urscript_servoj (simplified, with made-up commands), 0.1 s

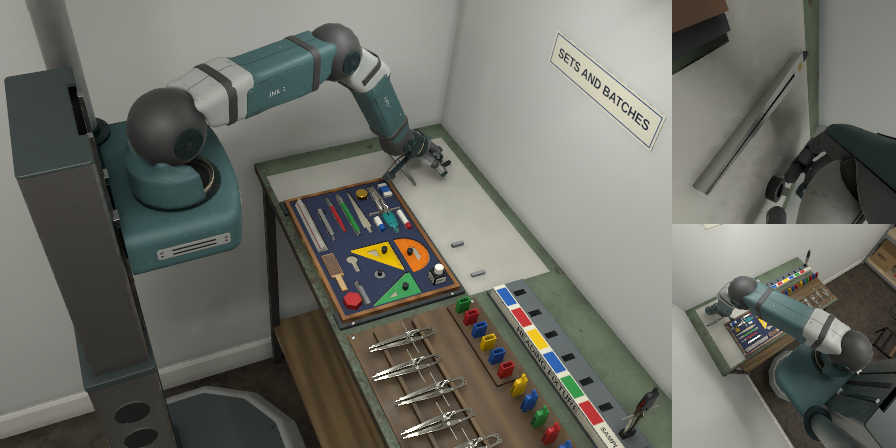R joints -23 85 66 -25 -69, 734 252 831, 69 -32 -65, 32 94 -12, 17, tips 17 25 106, 17 69 107, 7 44 74. Torso joints 808. Base. Camera -33 -840 1893, 29 66 -70, 93 -38 3
servoj([-0.3931, 1.4839, 1.1487, -0.4292, -1.1993])
rq_move(211)
set_thumb([0.017, 0.025, 0.106])
set_index([0.017, 0.069, 0.107])
set_middle([0.007, 0.044, 0.074])
set_torso([0.808])
set_base([0.000, 0.000, 0.0000])

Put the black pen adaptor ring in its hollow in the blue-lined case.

servoj([-0.3934, 1.4962, 1.1360, -0.4296, -1.1989])
rq_move(226)
set_thumb([0.018, 0.029, 0.106])
set_index([0.018, 0.065, 0.107])
set_base([0.000, 0.000, -0.0005])
